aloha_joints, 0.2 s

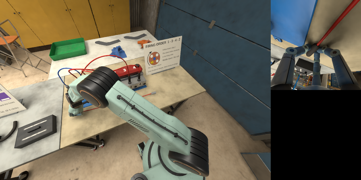R joints -45 54 79 25 24 -154, 432 528 15, 8 41 -91, -100 8 -5, 11, tips 0 -22 148, 7 7 145, -5 7 144. Torso joints 305. Base. Head -20 55. Camera 38 185 697, 54 -20 -82, -34 -94 0
[-0.778, 0.944, 1.377, 0.442, 0.427, -2.687, 0.08, 0.000, -0.022, 0.148, 0.007, 0.007, 0.145, -0.005, 0.007, 0.144, 0.305, 0.000, 0.000, 0.000, -0.348, 0.959]

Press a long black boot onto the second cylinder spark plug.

[-0.782, 0.913, 1.386, 0.408, 0.456, -2.653, 0.00, 0.000, -0.001, 0.138, -0.004, -0.004, 0.137, 0.007, -0.006, 0.134, 0.305, 0.000, 0.000, 0.000, -0.348, 0.959]
